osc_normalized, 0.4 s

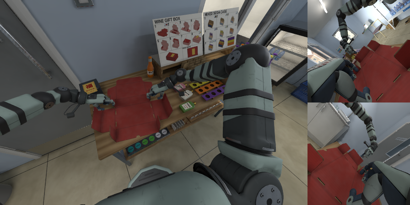R 501 -130 904, 2 34 -94, 3 94 34, 29, tips 12 11 90, 13 68 92, 5 37 62, -9 34 55. L 514 126 904, 0 -34 -94, 4 94 -34, 33, tips 14 -9 94, 13 -72 97, 5 -37 68, -8 -32 58. Base. Camera 127 -21 1368, 59 -17 -79, -28 -96 0

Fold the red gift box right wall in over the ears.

[0.000, 0.000, 0.000, 0.000, 0.000, 0.000, 0.29, 0.000, 0.000, 0.000, 0.000, 0.000, 0.000, 0.000, 0.000, 0.000, 0.000, 0.000, 0.000, 0.000, 0.000, 0.000, 0.000, 0.000, 0.000, -0.99, -0.007, 0.081, 0.022, 0.021, -0.068, 0.018, -0.004, -0.262, 0.154, -0.010, -0.327, 0.217, 0.000, 0.000, 0.000]
